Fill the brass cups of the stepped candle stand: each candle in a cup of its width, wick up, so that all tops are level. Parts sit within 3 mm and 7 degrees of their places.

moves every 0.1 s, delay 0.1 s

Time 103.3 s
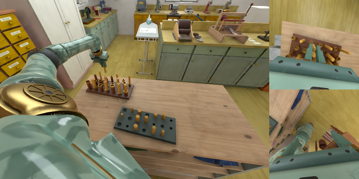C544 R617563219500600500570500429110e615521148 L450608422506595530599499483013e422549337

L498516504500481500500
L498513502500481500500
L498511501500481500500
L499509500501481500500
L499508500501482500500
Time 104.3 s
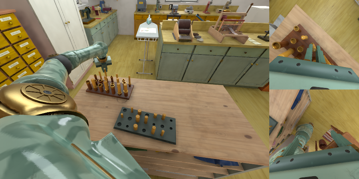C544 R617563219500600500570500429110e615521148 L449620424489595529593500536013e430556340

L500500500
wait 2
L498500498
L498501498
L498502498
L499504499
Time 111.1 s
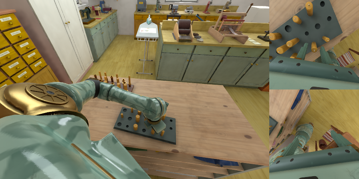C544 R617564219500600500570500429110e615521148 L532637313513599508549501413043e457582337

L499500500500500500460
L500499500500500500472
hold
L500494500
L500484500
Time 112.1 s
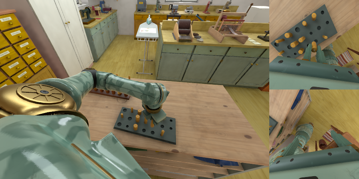C544 R617564219500600500570500429110e615521148 L528618318513599508549501413018e456573342

L473473536
L470481540
L469487542
L469492543
L468494543
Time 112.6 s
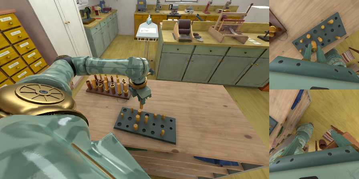C544 R617564219500600500570500429110e615521148 L513606338513599508549500413018e436558343

L468494543
L468494543
L469494542
L469494542
L468494543501499500500
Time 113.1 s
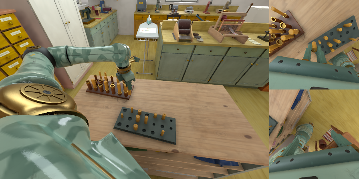C544 R617564219500600500570500429110e615521148 L497604361513599507550500413018e421547337

L467495542
L468495542
L469495542
L469497542
L469500541
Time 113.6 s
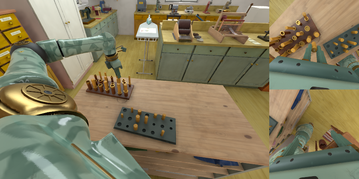C544 R617564219500600500570500429110e615521148 L479601385514599507550499414018e416542334

L469507540
L471517538
L477526530500499501500
L485534520
L493533510
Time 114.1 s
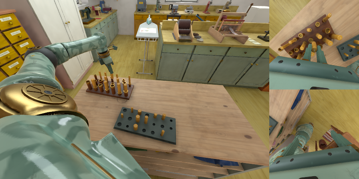C544 R617564219500600500570500429110e615521148 L465609404514599507551499414018e421547337

L498526503
L500516500
L500509499
L501505499
hold
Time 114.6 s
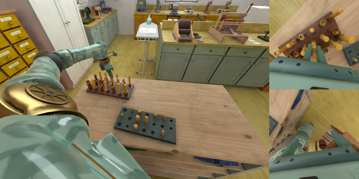C544 R617564219500600500570500429110e615521148 L464620406513599507551500414018e424552338

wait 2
L500501499
L500504499
L499507499
L499509500
L500512500
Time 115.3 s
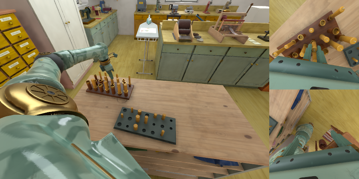C544 R617564219500600500570500429110e615521148 L464622406513599507551500414018e424553338

L500514500
L500511499
hold
L500502500
L500499500
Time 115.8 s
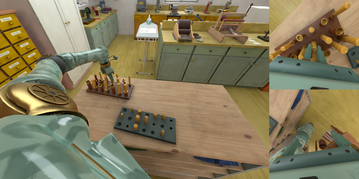C544 R617564219500600500570500429110e615521148 L464626406513599508551500414018e425555338

hold
hold
hold
L500499499501500500525
hold
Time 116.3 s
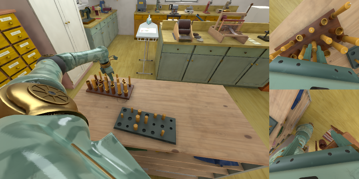C544 R617564219500600500570500429110e615521148 L464626406513599507551500414018e425555338

L500499500
hold
L500494500
L500483499
L502472497
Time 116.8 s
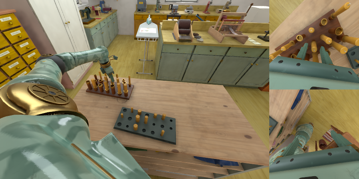C544 R617564219500600500570500429110e615521148 L464625406513599508551500414043e425554338

L505465494500500499500
L512467485
L522475473500501498500
L530485464501501498500
L533493458501500498500
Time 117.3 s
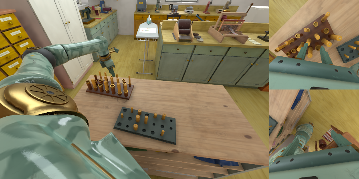C544 R617564219500600500570500429110e615521148 L469610399514599509551500414043e419546336

L534499457501500498500
L535503457501501497500
L536506456500501497500
L535508456500500497500
L534508456501500497500
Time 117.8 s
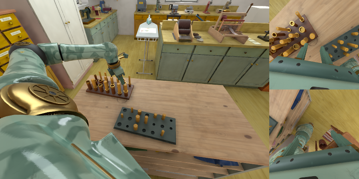C544 R617564219500600500570500429110e615521148 L487609376518598511550501414043e416542333

L534509457501501497500
L534510457
L534511457501500498500
L534511458501500497500e522523509
L533512458e526526509
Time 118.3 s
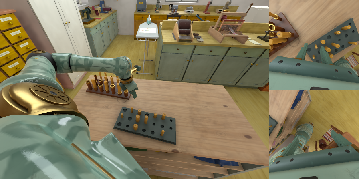C544 R617564219500600500570500429110e615521148 L506614353522597514550501413043e422552337

L532513459501501498500
L531516460501501498500
L525517468501500498500
L516517479
L507515489500500499500
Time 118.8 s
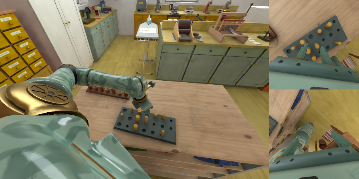C544 R617564219500600500570500429110e615521148 L522622332526595516549501413043e437568340

L502510497
L500505499
L499502500
hold
hold
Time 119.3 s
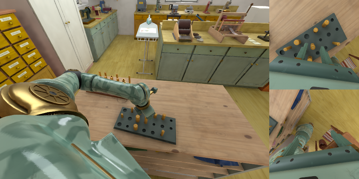C544 R617564219500600500570500429110e615521148 L524627329527595516549500413043e439572338

hold
L498506500
L497514500
L497519500
L499519500
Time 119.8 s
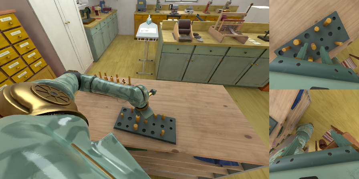C544 R617564219500600500570500429110e615521148 L523631329527595515549500413043e438573338

L500514500
L500508499
hold
hold
hold
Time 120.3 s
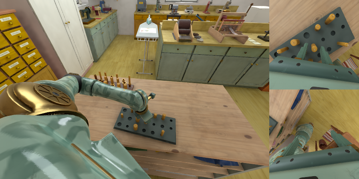C544 R617564219500600500570500429110e615521148 L523636329527595515549500413043e438575336

L500499500500500500460
L500500500500500500460
L500500500500500500466
hold
L500494500
L500484500
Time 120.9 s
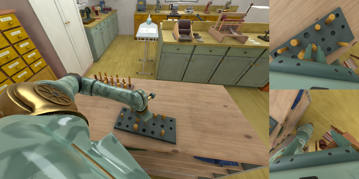C544 R617564219500600500570500429110e615521148 L523636329527595516549500413018e438575336

L499471501
L498458501500499500500
L492453507500496500500
L483456516500492500500
L474463523499488500500
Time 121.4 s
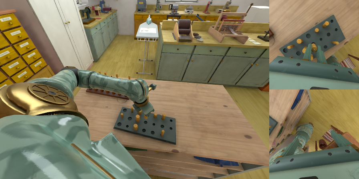C544 R617564219500600500570500429110e615521148 L522619331527595517552501414018e437567340

L467471530500485500500
L463479534500483500500
L462485535500481500500
L460489536500481501500
L459492536500481501500
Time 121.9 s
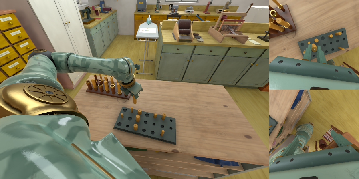C544 R617564219500600500570500429110e615521148 L504605346521595523574500432018e420548336

L459494536501481500500
L460496536501481500500
L460498536500481500500
L459498536500481500500
L459498536501481500500
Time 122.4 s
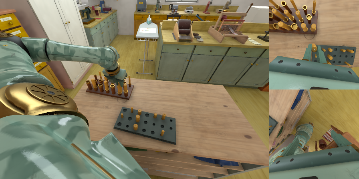C544 R617564219500600500570500429110e615521148 L483603366512595528593500463018e410533328

L459498536501481500500
L459498536500481500500
L459499535500481501500e498501498
L459500536500481501500
L460501536501481500500
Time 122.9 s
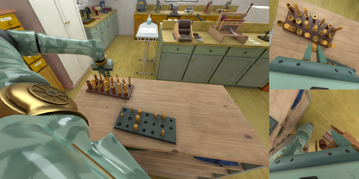C544 R617564219500600500570500429110e615521148 L460602386501595530600500498018e407528325

L460503535501481500500
L460505534500481500500
L461509534500482500500
L461514534501482501500
L467521528501484501500
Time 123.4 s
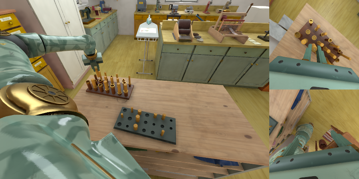C544 R617563219500600500570500429110e615521148 L439605405491596528594499533018e410534328

L475528521500488501500
L485528513500493501500
L494523506501497500500
L499516501501499500500
L501510499
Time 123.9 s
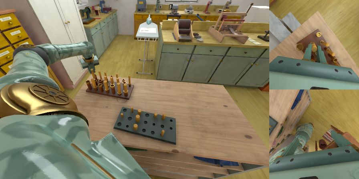C544 R617563219500600500570500429110e615521148 L427617416485595526586500551018e417545334

L501505499
hold
hold
hold
L499500498
L498501498
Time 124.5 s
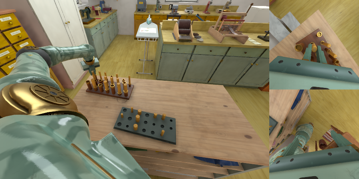C544 R617563219500600500570500429110e615521148 L427620416485595526586500551018e417546334

L498502498
L499502499
L500505500
L500508500
L500512500
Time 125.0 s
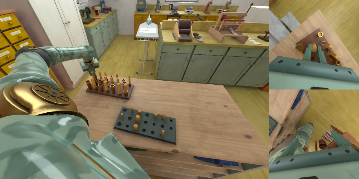C544 R617563219500600500570500429110e615521148 L426622415485595526586500551018e417546334

L500514499
L500511499
hold
L500502500
L500500500
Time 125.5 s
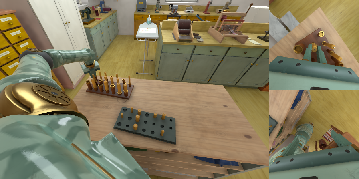C544 R617564219500600500570500429110e615521149 L426626415485595527586499551017e418548335

hold
hold
hold
L500499500500500500525
hold
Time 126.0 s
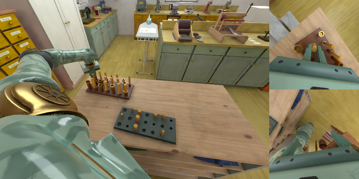C544 R617563219500600500570500429110e615521148 L426626415485595527586500551019e418548335

hold
hold
L500494499499504500500
L500484499498511499500
L502476499497516498500
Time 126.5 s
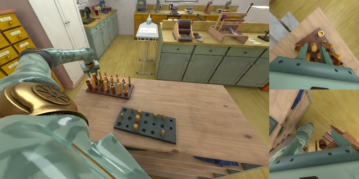C544 R617563219500600500570500429110e615521148 L426624415486595526588500547042e418548334

L504474497497517499500
L511479489497517499500
L522487479497517499500
L531494470496517499500
L538498464496517500500
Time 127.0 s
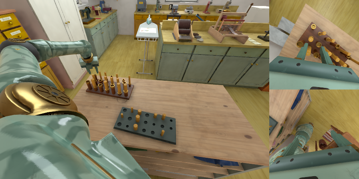C544 R617563219500600500570500429110e615521148 L433614408496597524599500517042e413539331

L540501462496517500500
L540503462496517500500
L539505462496517500500
L539506462496517500500
L540506461496518500500
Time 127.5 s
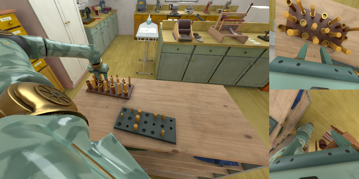C544 R617563219500600500570500429110e615521148 L454615388502598518599501485042e410532328

L540506461496517500500
L540507461496517501500
L540507462496517501500
L539506462496517501500
L538506462496517501500
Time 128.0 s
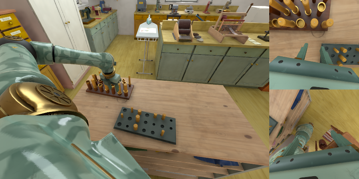C544 R617563219500600500570500429110e615521148 L475618367505599510589500454042e412537330

L539507462497517502500
L539508462497517502500e522530513
L539509461497517502500
L538509462497517502500
L537511463497517503500
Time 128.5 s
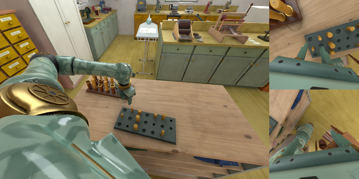C544 R617564219500600500570500429110e615521148 L496623347503600504569500428042e422552337

L535513465498517503500
L528515472498513502500
L517515482499508501500
L508513491499504500500
L502510496
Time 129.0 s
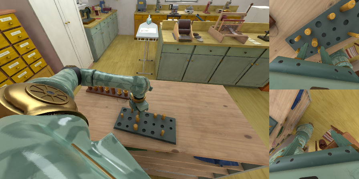C544 R617564219500600500570500429110e615521148 L511630332500600500550501413042e438568340

L500506499
hold
hold
hold
L498506501
L497512501
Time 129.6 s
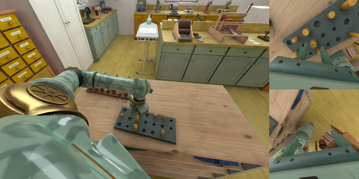C544 R617564219500600500570500429110e615521148 L511632332500600500549500413042e439570340

L498517500
L499518499
L499514500
L499507500
L500502500501500500500
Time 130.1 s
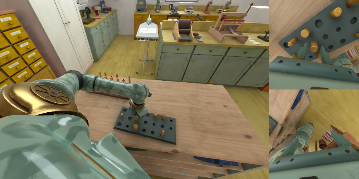C544 R617564219500600500570500429110e615521148 L510640332500600499549500413042e439573338

hold
hold
hold
L500500500500500500460
L500500500500500500460
L500500500500500500469
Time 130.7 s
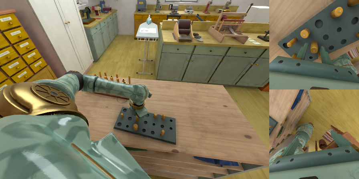C544 R617564219500600500570500429110e615521148 L511641332500600500549500413031e439573338

hold
L500494500
L500484500
L497473503
L492465507
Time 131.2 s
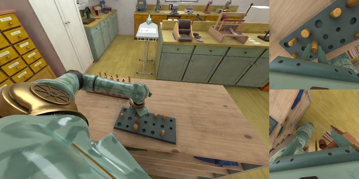C544 R617564219500600500570500429110e615521148 L511638332500600500549500413023e439572338

L484463514
L475466523
L468471530
L465474533
L464478534
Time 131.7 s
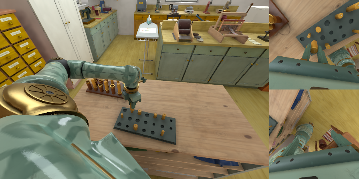C544 R617564219500600500570500429110e615521148 L500620342500600500549500413023e428557339

L463480535
L463482535
L463483536500499500500
L463485536
L462486536
